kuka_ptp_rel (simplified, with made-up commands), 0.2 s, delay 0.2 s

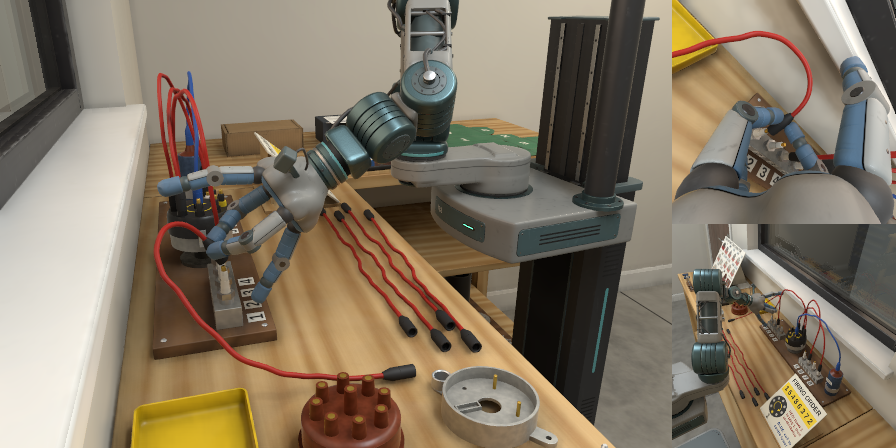R joints 8 -71 32 104 53 8 128, 668 262 994, 85 -7 -52, -5 -100 6, 9, tips 0 -14 156, 99 0 155, 0 14 156, -100 0 155. Torso joints 574. Base. Camera 755 963 1283, -32 -88 -36, -94 34 -2

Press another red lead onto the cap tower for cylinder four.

PTP_REL {A1 0.06, A2 -0.07, A3 0.68, A4 0.24, A5 -0.08, A6 -0.55, A7 0.75}
GRIP(0.0)
